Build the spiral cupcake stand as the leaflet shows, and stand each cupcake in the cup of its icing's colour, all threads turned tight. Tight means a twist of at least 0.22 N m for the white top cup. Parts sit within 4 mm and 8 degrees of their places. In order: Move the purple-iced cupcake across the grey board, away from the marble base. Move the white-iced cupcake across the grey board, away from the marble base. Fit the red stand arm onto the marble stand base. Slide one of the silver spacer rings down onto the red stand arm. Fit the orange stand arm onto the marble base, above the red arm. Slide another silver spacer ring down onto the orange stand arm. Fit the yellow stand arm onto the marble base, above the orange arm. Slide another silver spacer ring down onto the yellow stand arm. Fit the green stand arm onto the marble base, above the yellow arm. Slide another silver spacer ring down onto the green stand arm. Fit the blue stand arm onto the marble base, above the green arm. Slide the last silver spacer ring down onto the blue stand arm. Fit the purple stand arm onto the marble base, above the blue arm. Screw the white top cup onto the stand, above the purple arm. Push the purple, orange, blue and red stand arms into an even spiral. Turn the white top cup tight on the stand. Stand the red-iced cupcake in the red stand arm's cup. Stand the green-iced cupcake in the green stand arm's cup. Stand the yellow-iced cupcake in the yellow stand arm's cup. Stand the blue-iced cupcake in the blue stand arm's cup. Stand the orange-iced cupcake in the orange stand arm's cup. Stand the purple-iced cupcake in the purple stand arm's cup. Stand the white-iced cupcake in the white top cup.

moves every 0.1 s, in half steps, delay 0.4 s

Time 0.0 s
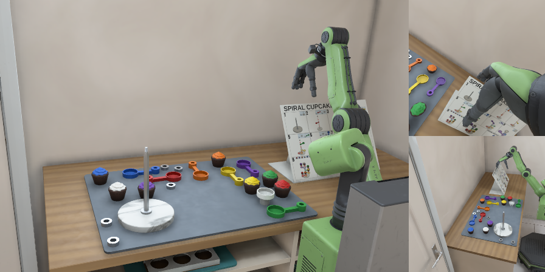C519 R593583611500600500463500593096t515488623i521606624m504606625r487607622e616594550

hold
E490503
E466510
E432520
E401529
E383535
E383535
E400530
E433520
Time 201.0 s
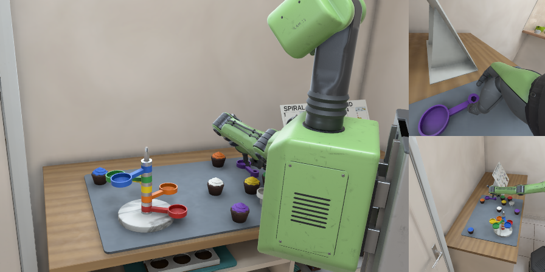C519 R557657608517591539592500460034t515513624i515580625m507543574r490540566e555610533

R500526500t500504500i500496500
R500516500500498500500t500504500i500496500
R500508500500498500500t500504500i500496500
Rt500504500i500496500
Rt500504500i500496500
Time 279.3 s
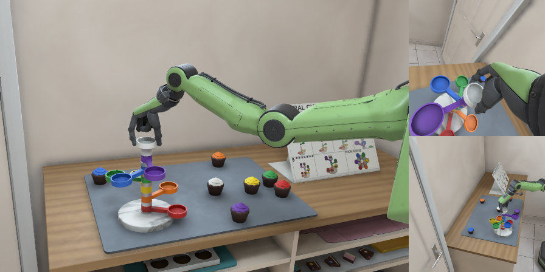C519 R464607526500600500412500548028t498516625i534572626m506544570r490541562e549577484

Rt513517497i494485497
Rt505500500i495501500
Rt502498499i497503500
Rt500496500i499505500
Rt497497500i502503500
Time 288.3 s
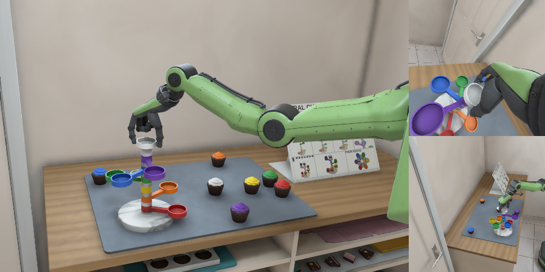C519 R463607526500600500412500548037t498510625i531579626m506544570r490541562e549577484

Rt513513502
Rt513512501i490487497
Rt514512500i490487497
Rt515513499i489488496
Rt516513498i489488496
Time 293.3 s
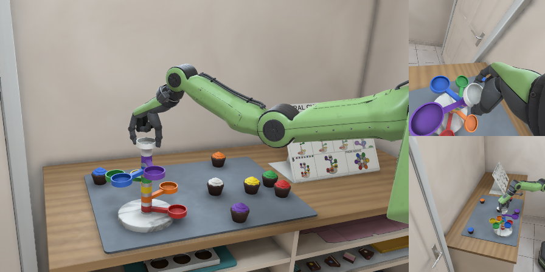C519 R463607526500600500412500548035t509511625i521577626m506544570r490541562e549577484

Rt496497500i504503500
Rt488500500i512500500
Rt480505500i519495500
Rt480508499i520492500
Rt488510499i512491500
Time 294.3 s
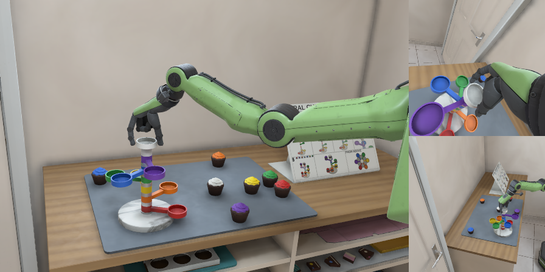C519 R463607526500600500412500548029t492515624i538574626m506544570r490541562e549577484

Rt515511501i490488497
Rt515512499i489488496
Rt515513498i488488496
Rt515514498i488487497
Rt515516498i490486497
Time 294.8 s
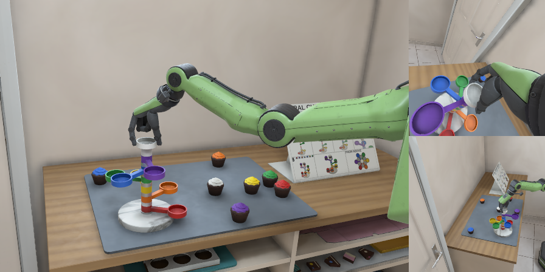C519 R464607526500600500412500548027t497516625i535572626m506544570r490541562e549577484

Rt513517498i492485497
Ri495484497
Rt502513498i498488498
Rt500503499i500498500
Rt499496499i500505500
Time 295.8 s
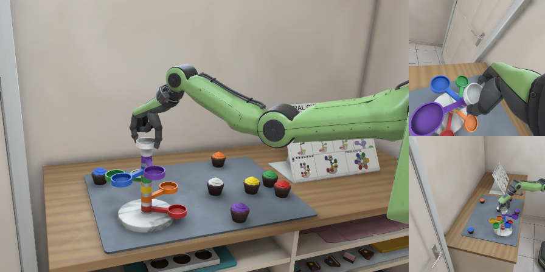C519 R463607526500600500412500548039t516509624i515580625m506544570r490541562e549577484

Rt500501500i500501500m500499502r500500501
Rt500502500i501502500m500499504r500499504
hold
Rt500505500i500495500
Rt500505500
hold
Rt500499500i500499500
Rt500505500i501495500m500500499
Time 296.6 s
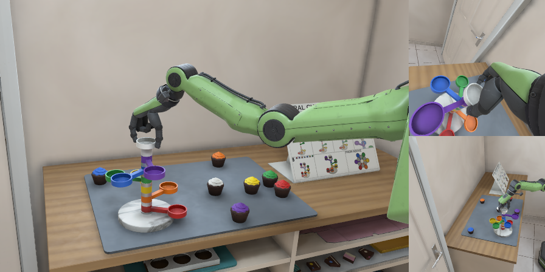C519 R464607526500600500412500548041t515508624i515584625m506543574r490540565e549577484

Rt500511499i501489499m500500497r500500497
Rt501516498i502485498
Rt501515499i501486498m500500497r500500497
Rt501516499i501485498m500500497r500500497
Rm500500497
Rm500500497r500500497
Rm500500497r500501497
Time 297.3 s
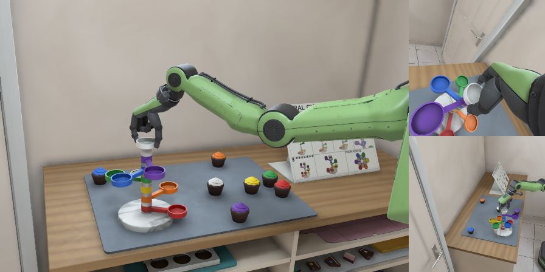C519 R464607526500600500412500548035t515512624i515578625m506544571r490540563e549577484

hold
Rm500500497r500501497
hold
hold
Rm500501498r500501499
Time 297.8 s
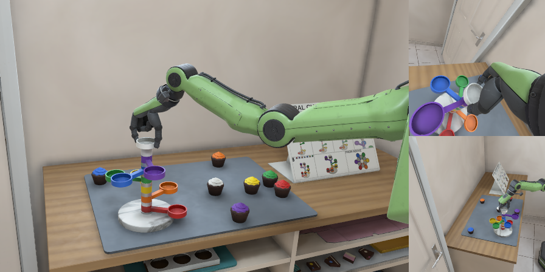C519 R464607526500600500412500548035t515512625i515578625m506544567r490541558e549577484

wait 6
Rt501509499i501491499m500500501r500500501
Rt500497500i500503500m500500502r500499502
Rt498495500i501505500m500500503r500499503
Rt492497500i508503500m500500503
Rt485501500i515499500r500500502
Rt481506500i519495500m500500502
Rt485508500i514493500r500500502
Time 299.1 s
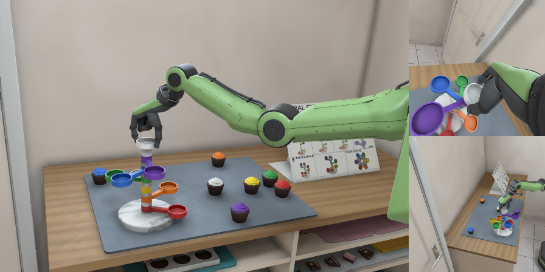C519 R464607526500600500412500548038t515510624i515580625m506545564r490542557e549577484

Rt495511500i505490499m500500502
Rt504515501i496486498
Rt509518501i492483497
Rt513513502i493486498
Rt513512501i492487498r500500501
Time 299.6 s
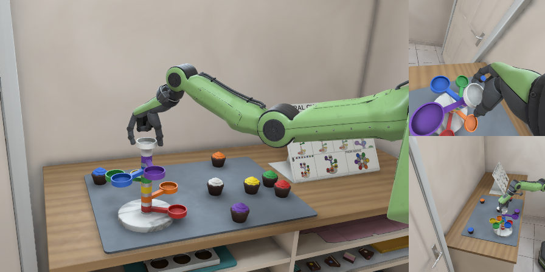C519 R464607526500600500412500548033t494513624i535577625m506545568r490542560e549577484

Rt514512500i491487497m500500501
Rt514513499i490487497
Rt515514499i490487497
Rt516515498i490487497
Rt515516498i490486497
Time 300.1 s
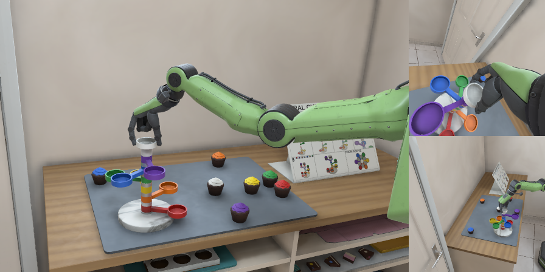C519 R464607526500600500412500548028t498516625i533574625m506545569r490542561e549577484

Rt514517497i492485497
Rt511518497
Rt505500499i497501500
Rt502497500i499504500
Rt501496500i499505500
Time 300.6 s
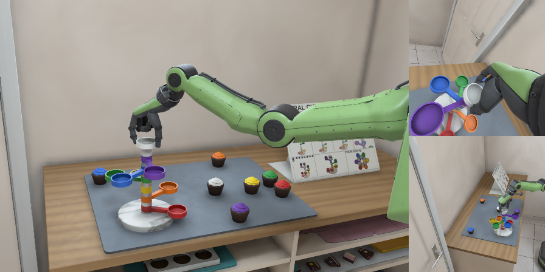C519 R463607526500600500412500548036t513511625i516578625m506545570r490542562e549577484

Rt495498500i504503500
Rt487500500i513500500
Rt479504500i520496500
Rt480507499i519493500
Rt489510500i510491500
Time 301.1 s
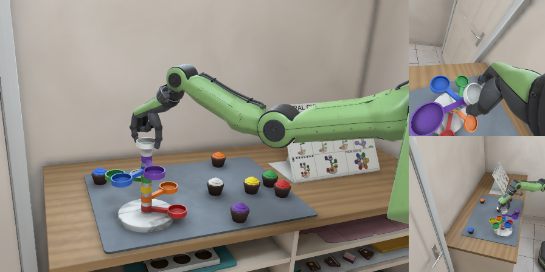C519 R463607526500600500412500548041t516507625i513583625m506545570r490542562e549577484

Rt500514501i500487499
Rt508518501i493484498
Rt513514501i493486497
Rt513513501i493487497
Rt513512501i492487497
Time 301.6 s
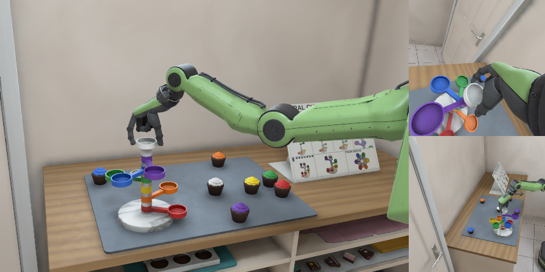C519 R463607526500600500412500548030t493514624i535575625m506545570r490542562e549577484

Rt513512500i490487497
Rt514513499i490488497
Rt515514498i490487497
Rt515516498i490486497
Rt514517498i491485497
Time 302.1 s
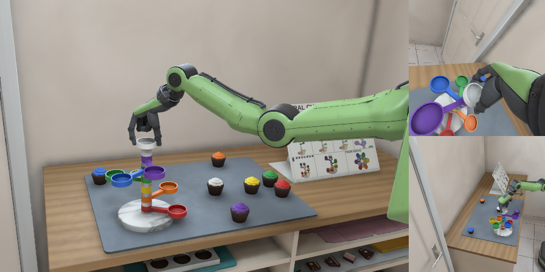C519 R464607526500600500412500548029t499515625i532574625m506545570r490542562e549577484

Rt512518497
Rt506501499i496501500
Rt503498499i498503500
Rt502496500i499505500
Rt498497500i501504500
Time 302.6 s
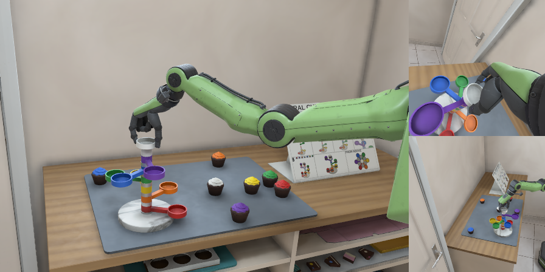C519 R463607526500600500412500548035t513511625i516578625m506545570r490542562e549577484

Rt490499500i509502500
Rt481503500i517497500
Rt479507500i521493500
Rt485508500i515492500
Rt496512500i504489499
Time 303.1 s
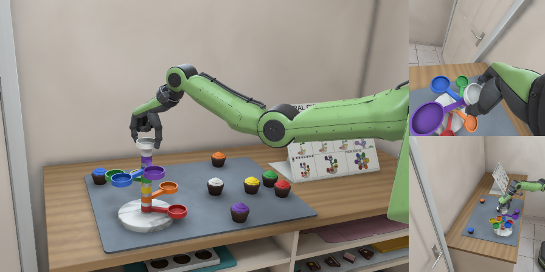C519 R463607526500600500412500548042t516507624i514583625m506545570r490542562e549577484

Rt505516501i495485498
Rt509518501i492483497
Rt513513501i493487497
Ri492487498
Rt514512500i490488497
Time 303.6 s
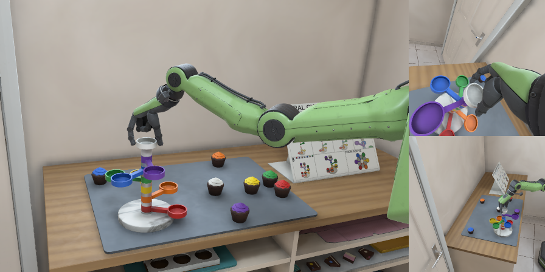C519 R464607526500600500412500548028t494516625i535573625m506545570r490542562e549577484

Rt514513499i490488497
Rt515514499i490488497
Rt515515498i490487497
Rt515516498i491486497
Rt513517497i492485497
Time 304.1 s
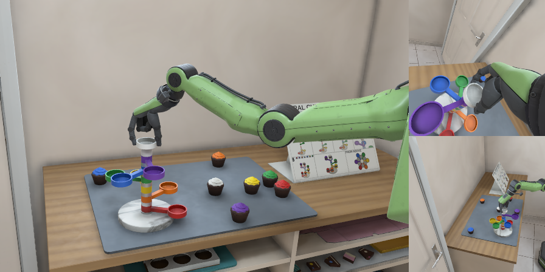C519 R464607526500600500412500548030t500515625i530574626m506545570r490542562e549577484

Rt510518497
Rt504499499i497502500
Rt501496500i499505501
Rt499496500i499505500
Rt493497500i506503500
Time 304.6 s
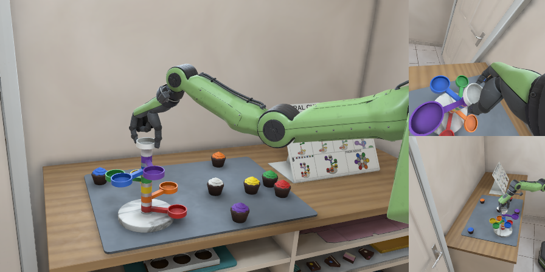C519 R463607526500600500412500548035t515511625i515578625m506545570r490542562e549577484

Rt484501500i514499500
Rt479505500i521495500
Rt481508499i518493500
Rt492511500i509491500
Rt502515501i498487499
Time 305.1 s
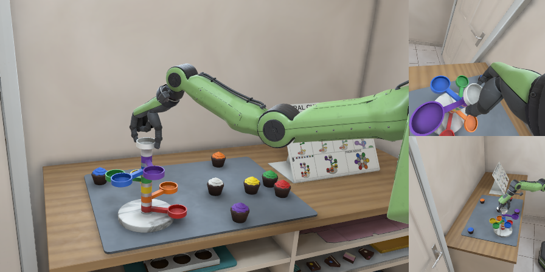C519 R463607526500600500412500548042t514507625i516583625m506545570r490542562e549577484

Rt509518501i493483497
Rt513514501i492486497
Rt513513501
Rt514512500i491487497
Rt514513500i491488497
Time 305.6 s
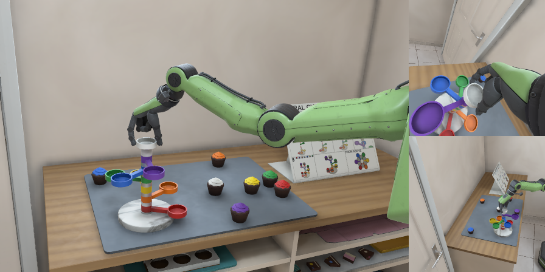C519 R464607526500600500412500548027t494516625i535573626m506545570r490542562e549577484

Rt514513499i489488497
Rt515514498i489487496
Rt515515498i490486497
Rt513517497i492485497
Rt511518498
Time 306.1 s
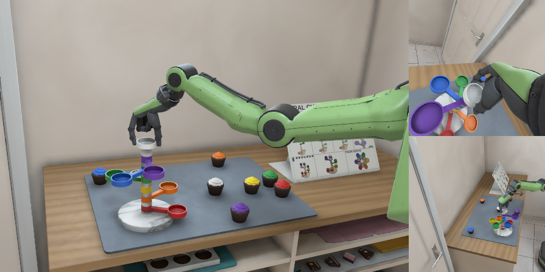C519 R464607526500600500412500548031t502514625i529575626m506545570r490542562e549577484

Rt504500499i496501500
Rt502497499i499504500
Rt501496499i500505500
Rt497497500i503504500
Rt488499500i511501500
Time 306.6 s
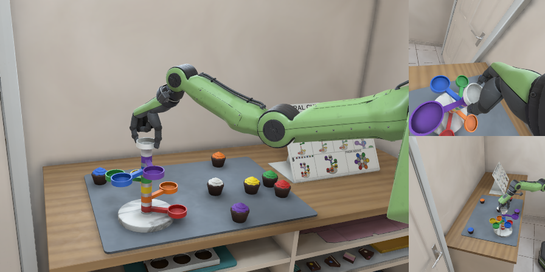C519 R464607526500600500412500548035t517512625i514578625m506545570r490542562e549577484

Rt480503500i518496500
Rt479507500i520493500
Rt487509500i513492500
Rt498513501i502488499
Rt507517501i494484498
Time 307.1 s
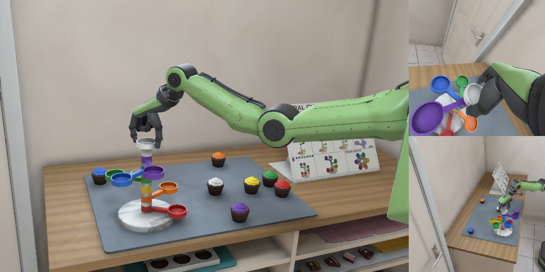C519 R463607526500600500412500548042t510507624i520583625m506545570r490542562e549577484

Rt510518501i492484497
Rt513513501i492487497
Rt514512501i492487497
Rt514512500i490488497
Rt514513499i490488497
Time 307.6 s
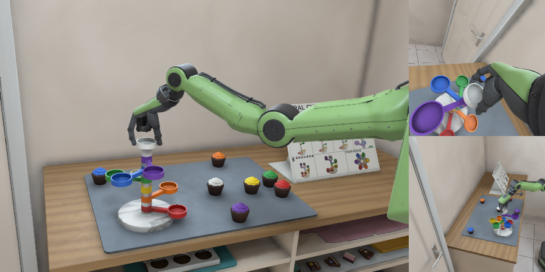C519 R464607526500600500412500548026t495517625i535572625m506545570r490542562e549577484

Rt515514498i489487497
Rt515515498i490486497
Rt514516497i491485497
Rt512518497i494485497
Rt509518498
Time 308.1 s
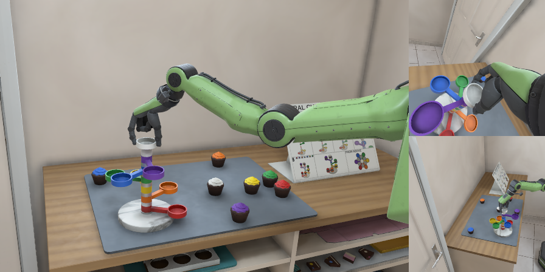C519 R463607526500600500412500548033t505513625i525576625m506545570r490542562e549577484

Rt502499500i498503500
Rt501496500i499505501
Rt498496500i500505500
Rt491498500i507503500
Rt483501500i516499500
